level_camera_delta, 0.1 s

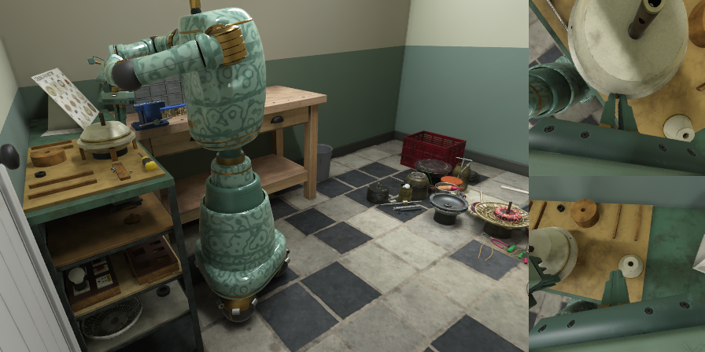R -692 249 1360, -34 82 -46, -81 0 59, 0. L -570 317 1231, -4 98 -17, -97 0 23, 7. Base. Camera 1237, -2 42 91, 100 5 0

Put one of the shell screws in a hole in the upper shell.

R500500500 L500504500500500500497 B500500500
